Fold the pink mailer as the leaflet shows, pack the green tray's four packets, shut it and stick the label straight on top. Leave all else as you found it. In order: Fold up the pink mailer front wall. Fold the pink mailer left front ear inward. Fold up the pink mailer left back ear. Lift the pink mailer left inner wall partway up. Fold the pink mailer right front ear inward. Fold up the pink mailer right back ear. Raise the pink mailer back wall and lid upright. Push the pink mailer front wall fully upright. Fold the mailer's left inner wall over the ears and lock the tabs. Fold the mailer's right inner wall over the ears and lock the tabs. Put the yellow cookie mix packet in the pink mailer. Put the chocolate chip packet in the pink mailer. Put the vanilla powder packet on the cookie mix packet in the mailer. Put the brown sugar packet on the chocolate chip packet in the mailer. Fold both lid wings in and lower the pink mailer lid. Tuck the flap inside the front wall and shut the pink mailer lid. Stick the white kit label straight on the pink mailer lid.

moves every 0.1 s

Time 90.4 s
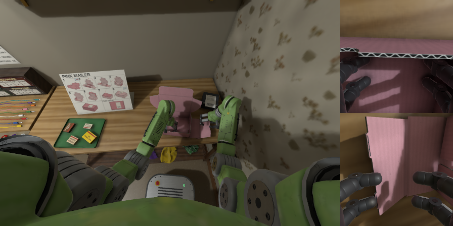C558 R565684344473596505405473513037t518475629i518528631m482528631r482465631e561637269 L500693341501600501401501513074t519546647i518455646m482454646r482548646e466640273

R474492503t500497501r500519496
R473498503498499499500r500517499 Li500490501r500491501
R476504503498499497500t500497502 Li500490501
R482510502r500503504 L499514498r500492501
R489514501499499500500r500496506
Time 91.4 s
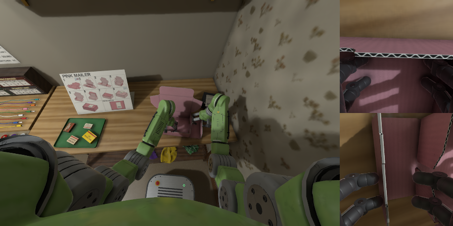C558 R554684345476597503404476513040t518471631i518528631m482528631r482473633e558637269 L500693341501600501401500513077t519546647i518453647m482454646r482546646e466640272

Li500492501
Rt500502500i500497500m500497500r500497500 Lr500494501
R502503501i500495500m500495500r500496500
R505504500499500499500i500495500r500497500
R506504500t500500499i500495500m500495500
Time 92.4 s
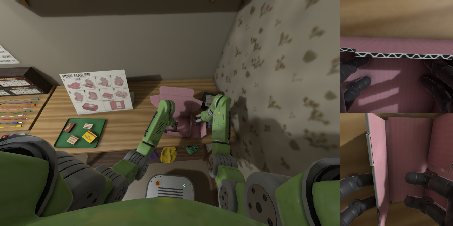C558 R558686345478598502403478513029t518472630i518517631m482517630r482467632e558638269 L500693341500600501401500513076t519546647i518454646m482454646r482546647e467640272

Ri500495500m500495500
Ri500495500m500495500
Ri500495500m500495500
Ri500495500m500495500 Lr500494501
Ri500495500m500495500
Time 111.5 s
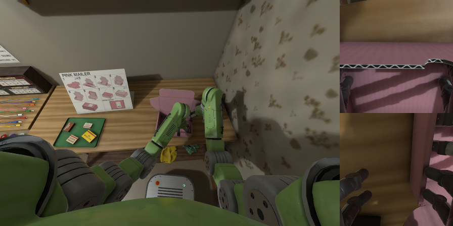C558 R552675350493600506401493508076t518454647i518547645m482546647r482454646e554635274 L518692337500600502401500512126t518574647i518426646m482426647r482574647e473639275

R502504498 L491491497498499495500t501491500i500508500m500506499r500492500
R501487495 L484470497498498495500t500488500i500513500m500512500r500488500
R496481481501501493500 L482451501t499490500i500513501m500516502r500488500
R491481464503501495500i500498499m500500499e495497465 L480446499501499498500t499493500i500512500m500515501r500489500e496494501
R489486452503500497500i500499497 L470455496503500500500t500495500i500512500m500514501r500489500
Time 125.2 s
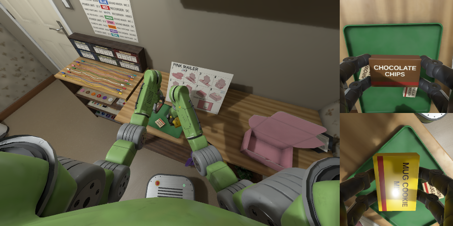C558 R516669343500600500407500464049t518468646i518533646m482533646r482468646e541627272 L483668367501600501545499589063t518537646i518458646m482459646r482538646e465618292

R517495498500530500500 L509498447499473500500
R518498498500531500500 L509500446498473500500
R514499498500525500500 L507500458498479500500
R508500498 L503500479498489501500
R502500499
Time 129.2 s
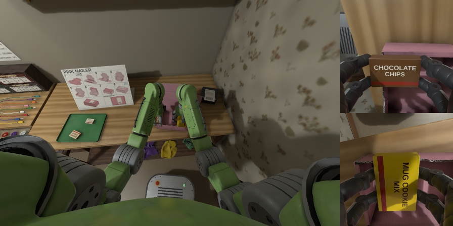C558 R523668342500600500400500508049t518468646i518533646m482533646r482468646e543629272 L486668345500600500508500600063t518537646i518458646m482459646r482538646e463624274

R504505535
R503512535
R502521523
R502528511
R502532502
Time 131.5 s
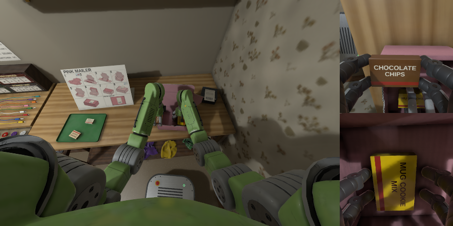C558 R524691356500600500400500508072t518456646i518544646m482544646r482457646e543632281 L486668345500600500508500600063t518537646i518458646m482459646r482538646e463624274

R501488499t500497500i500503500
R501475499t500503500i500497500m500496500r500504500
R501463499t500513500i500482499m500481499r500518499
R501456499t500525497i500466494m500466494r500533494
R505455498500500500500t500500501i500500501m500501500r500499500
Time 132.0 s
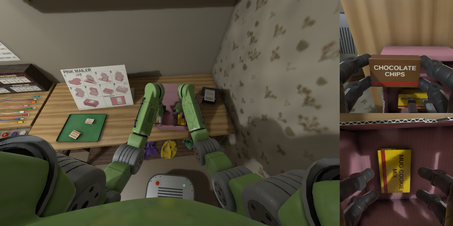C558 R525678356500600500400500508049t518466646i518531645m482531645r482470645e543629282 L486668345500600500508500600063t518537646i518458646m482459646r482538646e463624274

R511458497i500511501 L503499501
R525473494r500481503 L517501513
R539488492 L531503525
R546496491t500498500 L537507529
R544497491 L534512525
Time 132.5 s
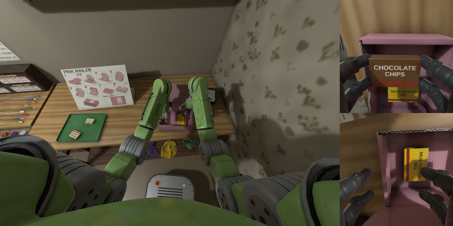C558 R540666353499600501400499508067t518458647i518542646m482542646r482458647e549626279 L497670354500600499508501600063t518537646i518458646m482459646r482538646e469622284

R528498493 L520523514501500500500
L506533504
R500499498 L499538499
L498536499
L498529499
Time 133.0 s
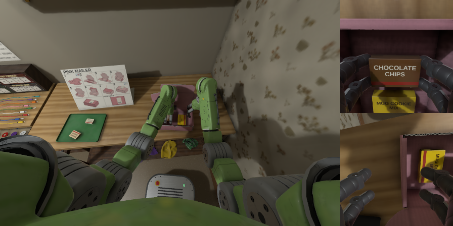C558 R547665351500600500400500508068t518458647i518542646m482542646r482458647e551626278 L502686358499600499508501600063t518537646i518458646m482459646r482538646e472626287

L499519499
L500509499
hold
Lt500469491i500548483r500455485
hold
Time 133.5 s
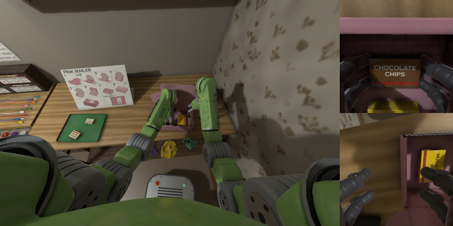C558 R547665351500600500400500508068t518458647i518542646m482542646r482458647e551626278 L502691358500600500508500600063t518538646i518458646m482459646r482538646e471628287

hold
hold
R499499499
R498499499
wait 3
Rt500505500i500495500m500495500r500505500 Lt500484497i500526495m500526495r500476495
Lt500501500i500500501m500501500r500499500
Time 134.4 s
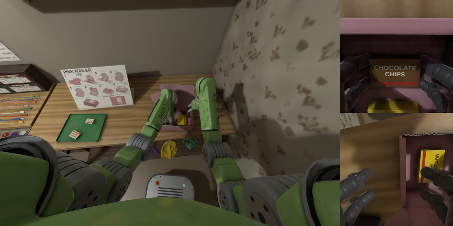C558 R546665351500600500400500508067t518458647i518541646m482542646r482458647e550626278 L502691358500600500508500600064t518538646i518458646m482459646r482538646e471628287

Rt500505500i500495500m500495500r500505500 Li500499500m500499500r500501500
Rt500505500i500495500m500495500r500505500 Lt500501500i500498500m500498500r500501500
Ri500495500m500495500r500505500 Lt500501500i500498500m500498500r500501500
Rt500514497i500480496m500480496r500520496 Lt500502500i500498500m500498500r500502500
Rt500503500i500497500m500497500r500504500 Lt500509500i500492500m500493500r500509500
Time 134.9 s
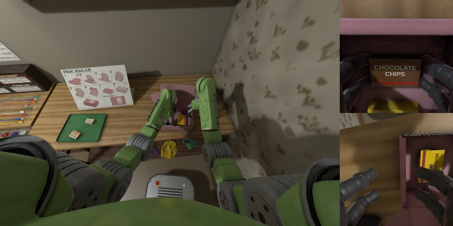C558 R546665351500600500400500508047t518468646i518531646m482532646r482469646e551626278 L502691358500600500508500600069t518541646i518456646m482456646r482541646e471628287

Rt500498500i500502501m500502501r500498500 Lt500508500i500491500m500492500r500510500
Rt500494501 Lt500505500i500491500m500491500r500510500
Li500494500m500494500r500507500
Ri500502500
hold
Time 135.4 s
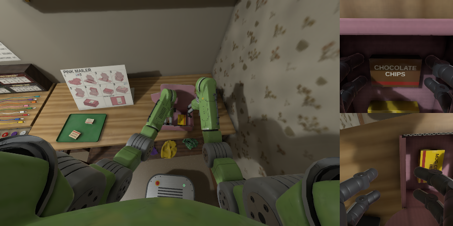C558 R546665351500600500400500508050t518467646i518533647m482533647r482467646e551626278 L502691358500600500508500600086t518548646i518446646m482447646r482552646e471628287

R490499496500492500500 L500493499i500501500m500501500r500499500
R472500492500478500500 L500480499t500498501i500504501m500504501r500496501
R459502489500468500500 L500466499t500491500i500514500m500514500r500486500
R455502487500464500500 L499456499t500483499i500526499m500526499r500474499
R455502487501464500500 L495455497500497500500t500503500i500501500m500501500r500501500
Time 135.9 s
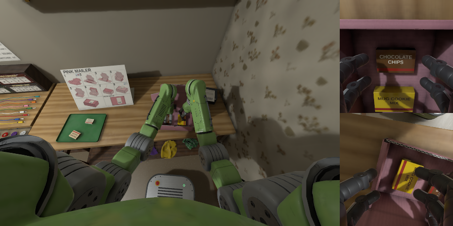C558 R531666347500600500405500467051t518467646i518533647m482533647r482467646e546626275 L502679358500600501508499600065t518539646i518458647m482459647r482540647e472625286

R456502488500464500500 L490458495499491500500r500508500
R456502489500464501500 L480471490499483501500i500488500m500487500
R457502489500465501500 L469487485499475501500
R467502490500475500500 L473496485499476500500m500495499
R485500495500489500500m500502500 L486499492499487500500m500495499
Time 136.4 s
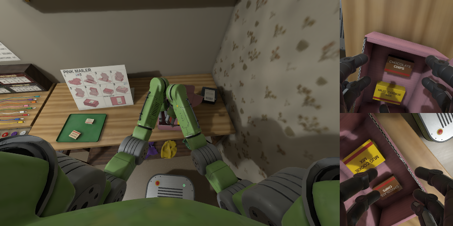C558 R510667342500600500442500419051t518467646i518534647m482533647r482467646e539625273 L491667353500600501477499597080t518548647i518452647m482453647r482548647e467624282

hold
R502500500 L501500499m500497500
hold
Lm500499500
hold
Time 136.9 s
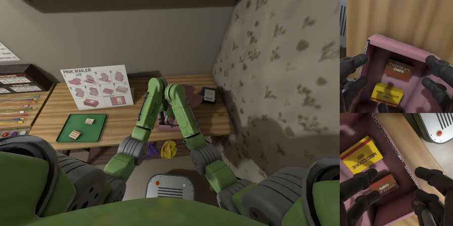C558 R509668342499600500443499418051t518467646i518534647m482535647r482467646e538625273 L490667352500600500474500597080t518548647i518452647m482450647r482548647e466624281

hold
Rm500499499 L499499498m500501500
L499499498
Lm500501500
Rm500499500
hold
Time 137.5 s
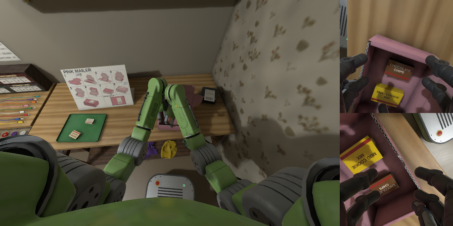C558 R509668342499600500443500418051t518467646i518534647m482534646r482467646e538625273 L489667352500600500474500597080t518548647i518452647m482451647r482548647e466624281

L499499498500499500500t500499500i500502500m500502500r500499500
Rm500499501 L486500493501489500500t500496500i500506500m500506500r500494500
L471501486501477500500t500499500i500501500m500501500r500499500
R498500498500499500500 L462502482500470500500t500495500i500507500m500507500r500492500
R496500498501498499500 L460502482500468500500t500501500i500498500m500499500r500502500
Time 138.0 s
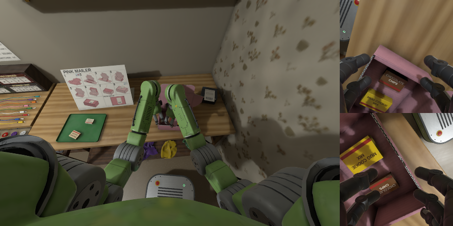C558 R509668342499600500444499417051t518467646i518534647m482533647r482467646e538625273 L479667348500600501448500586074t518546647i518455647m482455647r482545647e462627275

R496500499 L473501487500478500500t500501500r500502500
L489500494500491501500
L499500499
Rm500501500
hold
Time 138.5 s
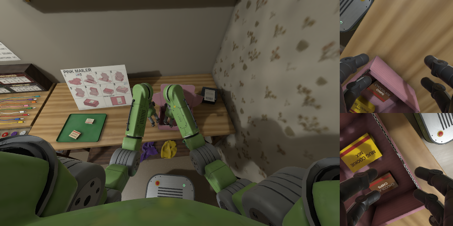C558 R508668342500600500445501417051t518467646i518534647m482533647r482467646e538625274 L472668345500600501432499574077t518546647i518454647m482454647r482546647e459628272

hold
R500499498
R501499497
hold
hold
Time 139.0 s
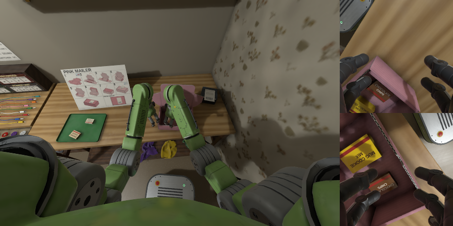C558 R508668342500600501445501417051t518467646i518534647m482534647r482467646e538625273 L472668345499600501433499574077t518546647i518454647m482454647r482546647e459628272

hold
B500502501
B500508503
B499518507
B498530511
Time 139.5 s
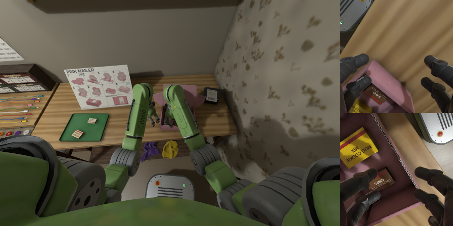C558 R507668342500600500445500417051t518467646i518534647m482534647r482467646e537625273 L471668345499600501433499574077t518546647i518454647m482454647r482546647e459628272

B497540516
B496548519
B496553522
B496557523
B496559523
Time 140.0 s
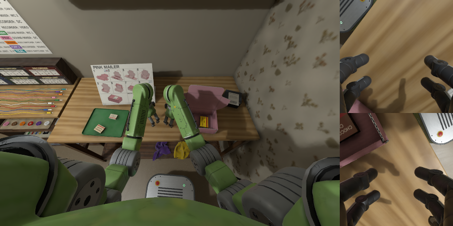C558 R509668342500600500445501417051t518467646i518534647m482534647r482467646e542625273 L472668345499600501433499574077t518546647i518454647m482454647r482546647e463628272

B495560523
B495557523
B496553522
B497546519
B497539515
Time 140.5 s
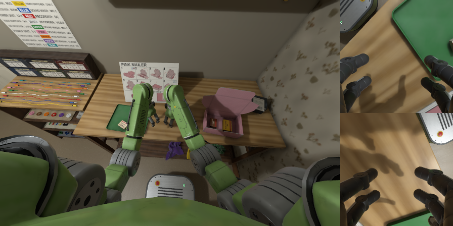C558 R509668342501600501445501417051t518467646i518534647m482534647r482467646e542625273 L473668345500600501433499574077t518546647i518454647m482454647r482546647e463628272

B498529511
B499519507
B500508505
B502507511
B507514527
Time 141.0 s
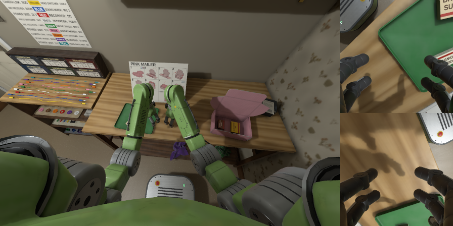C558 R508668342500600501444500417051t518467646i518534647m482534647r482467646e538625273 L472667345499600501433499574077t518546647i518454647m482454647r482546647e459628273

B511525544
B513532557
B514536562
B514535560
B512529550
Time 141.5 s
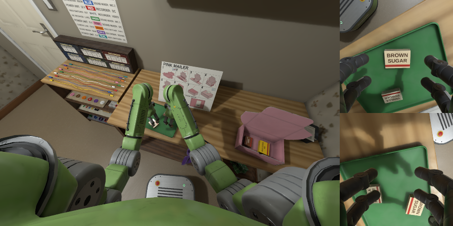C558 R509668341501600500445501417051t518467646i518534647m482534647r482467646e543625270 L473668344500600500433500574077t518546647i518454647m482454647r482546647e464628270

B508519535
B503509517
hold
hold
hold
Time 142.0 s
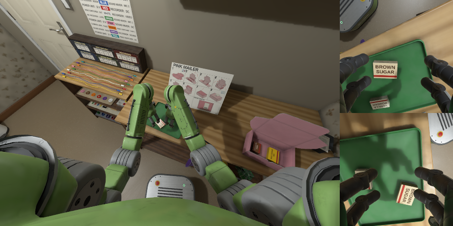C558 R508668342500600501444501417051t518467646i518534647m482534647r482467646e537625274 L472667345499600501433499574077t518546647i518454647m482454647r482546647e458628272

hold
hold
hold
hold
L502499498500500500500
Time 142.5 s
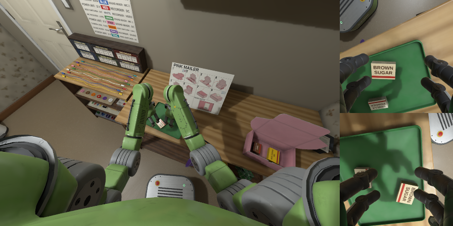C558 R509668342500600500445501417051t518467646i518534647m482534647r482467646e539625273 L473668345500600501433499574077t518546647i518454647m482454647r482546647e460628272

hold
L501499499
R501503506
R504511519
R507517530
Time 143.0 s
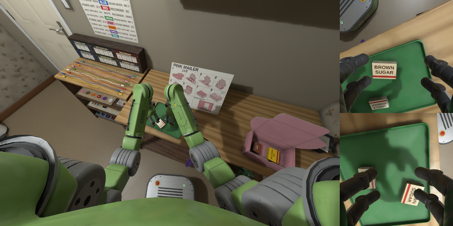C558 R510671347501600500445500417051t518467646i518534647m482534647r482467646e538625276 L472668345500600501433499574077t518546647i518454647m482454647r482546647e460628272

R508518535
R508518535
R509518534501501501500
R507515527
R504507513
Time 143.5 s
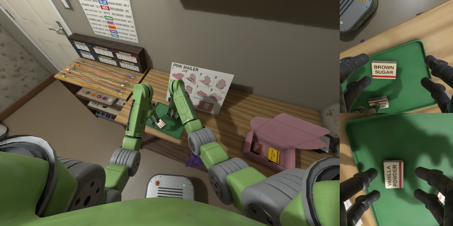C558 R513680364500600499444499417051t518467646i518534647m482534647r482467646e537622290 L472668345500600500433499574077t518546647i518454647m482454647r482546647e459628272

hold
R501499499501500500500
R500499499
R500499499
hold
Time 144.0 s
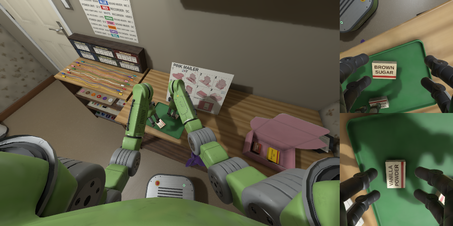C558 R513680364500600500444500417051t518467646i518534647m482534647r482467646e537622290 L472668345500600500433499574077t518546647i518454647m482454647r482546647e459628272

hold
R501499500 L501500500
hold
hold
hold
R500512500
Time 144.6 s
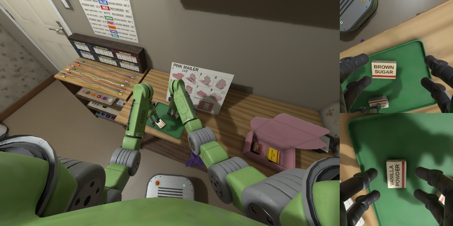C558 R513680364500600500444500417051t518467646i518534647m482534647r482467646e537622290 L473668345500600500433499574077t518546647i518454647m482454647r482546647e459628272

R499525501
R499527501
R500520500
R500511499
hold
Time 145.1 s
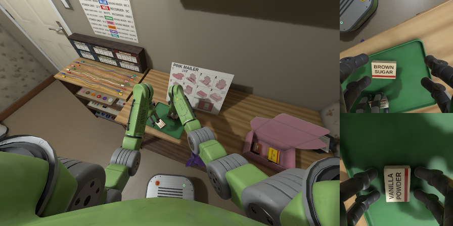C558 R513691365500600500444500417051t518467646i518533647m482534647r482467646e536623291 L473668345500600500433499574077t518546647i518454647m482454647r482546647e460628272

L501499499
hold
Rt500503500i500497500m500497500r500502500
Rt500508500i500492500m500492500r500508500
Rt500512500i500488500m500488500r500511500
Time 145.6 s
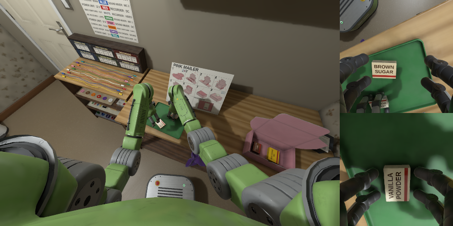C558 R513691365500600500444500417046t518470647i518532647m482533647r482469646e536623292 L473668345500600500433499574077t518546647i518454647m482454647r482546647e460628272

Rt500512500i500488500m500488500r500511500
Rt500505500i500495500m500489500r500504500
Rt500499500i500500499m500494500
Rt500512496i500482494m500483495r500516495
Rt500524490i500466485m500468486r500532486
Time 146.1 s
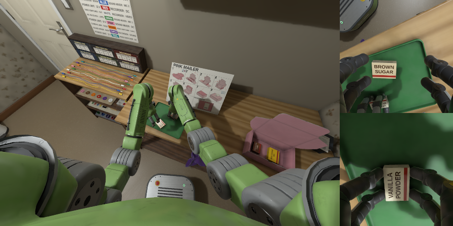C558 R513691365500600500444499417032t518477647i518525646m482525647r482477646e536623292 L473668345500600500433499574077t518546647i518454647m482454647r482546647e460628273

R502499499t500533484i500455476m500456475r500543476
R502487499i500456476
R501472500
R500460499m500458477
R501457496
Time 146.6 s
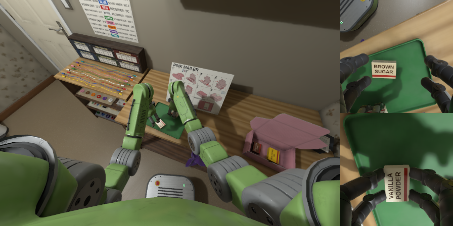C558 R513681365500600500444500417028t518479646i518523646m482523646r482479646e537622291 L473668345500600500433499574077t518546647i518454647m482454647r482546647e459628272

R505460488
R511468478 L503500499
R517482468 L516502502
R521492461 L530504504500501500500
R523499458 L536508505
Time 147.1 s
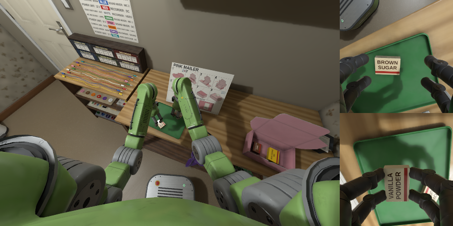C558 R520668353500600501444501417028t518479646i518523646m482523646r482479646e541624280 L479669346500600500433500574077t518546647i518454647m482454647r482546647e462629274

R521500460 L533514504
R513500474 L521523503
L509529501
L502521500
hold
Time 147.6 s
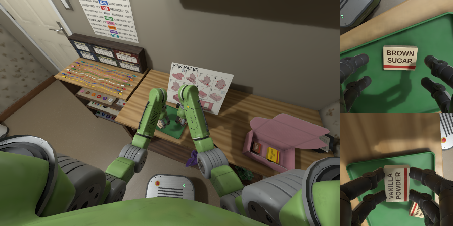C558 R525668342500600500444500417028t518479646i518523646m482523646r482479646e544626270 L488680348499600500433500574077t518546647i518454647m482454647r482546647e465633276

R500500499
L500499498
hold
hold
L498513501500501500500m500499500
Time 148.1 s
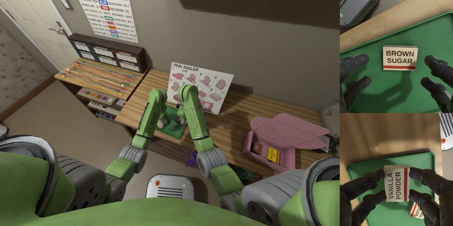C558 R525668342500600500444500417028t518479646i518523646m482523646r482479646e544626270 L489680348500600500433500574077t518546647i518454647m482454647r482546647e464633276

L497525502
L497526500
L499520499
L500511499
hold
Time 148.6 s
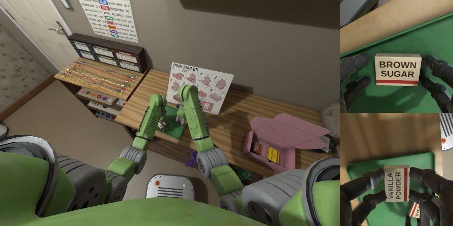C558 R525668342500600500444500417028t518479646i518523646m482523646r482479646e545626270 L488691348500600500434500575077t518546647i518454647m482453647r482546647e464636275

hold
hold
L500500499t500497500i500503500m500503500r500497500
Lt500492500i500508500m500509500r500492500
Lt500488500i500512500m500512500r500488500
L500500499500500500500t500488500i500512500m500512500r500488500
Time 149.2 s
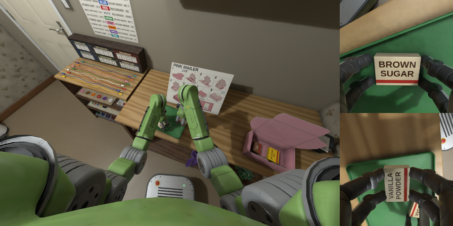C558 R525668342500600500444500417028t518479646i518523646m482523646r482479646e544626270 L488691348500600500434500575061t518538647i518460647m482461647r482539647e464636275

Lt500497500i500505500m500505500r500495500
Lt500486497i500522496m500522496r500478496
Lt500474492i500539488m500538488r500462488
Lt500467488i500546481m500546481r500454481
L500498499i500545482m500545482
L500484499t500469489r500456482
L500466499
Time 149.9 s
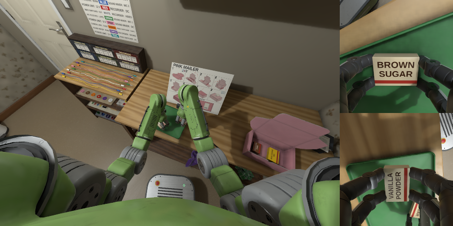C558 R525668342500600500444500417028t518479646i518523646m482523646r482479646e544626270 L488689348500600500434500575055t518534646i518463646m482464646r482535646e464635275

L500454499500503500500
R500499498500503500500 L500450498500507500500
R500499499500515500500 L500461497500516500500
R499499499500528500500 L501477496499525500500
R499500499500534500500 L501489495499532501500
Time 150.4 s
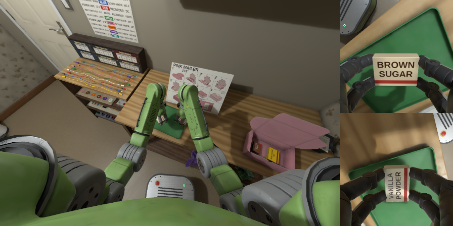C558 R525668342500600500428500431028t518479646i518523646m482523646r482479646e544627271 L488669347500600500452500588055t518534646i518463646m482464646r482535646e464628277

R499500500500535500500 L500495494500535500500
R499499500500535500500 L500498494500536500500
R499499499500536500500e500499501 L500499494500533500500e500498499
R499499498500536500500 L500499496500521500500
R500500498500533500500 L500499498500508500500e500496500
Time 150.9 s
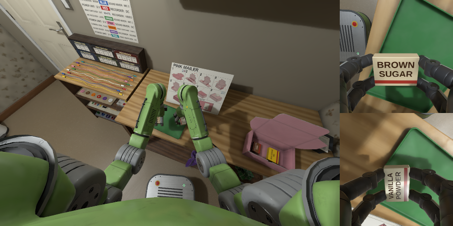C558 R524668342500600500401500490028t518479646i518523646m482523646r482479646e544629271 L488668345500600500507500600055t518534646i518463646m482464646r482535646e464627275

R500499499500521500500
R500499500
hold
hold
hold
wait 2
